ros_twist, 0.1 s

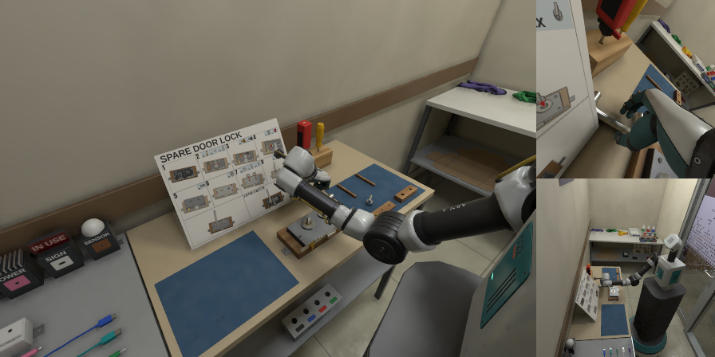R 519 -353 834, 0 0 -100, -11 -99 0, 34, tips 15 22 124, 24 71 125, 7 71 125, -10 40 66, -22 39 59. Base. Camera 175 288 1452, 52 -60 -61, -77 -64 -3

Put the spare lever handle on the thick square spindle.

twist: {linear: {x: -0.002, y: 0.004, z: -0.034}, angular: {x: 0.00, y: 0.00, z: 0.00}}
gripper: {position: 0.034}
thumb: {thumb_x: 0.000, thumb_y: 0.000, thumb_z: 0.000}
index: {index_x: 0.000, index_y: 0.000, index_z: 0.000}
middle: {middle_x: 0.000, middle_y: 0.000, middle_z: 0.000}
ring: {ring_x: 0.000, ring_y: 0.000, ring_z: 0.000}
little: {little_x: 0.000, little_y: 0.000, little_z: 0.000}
cmd_vel: {linear: {x: 0.000, y: 0.000}, angular: {z: 0.00}}
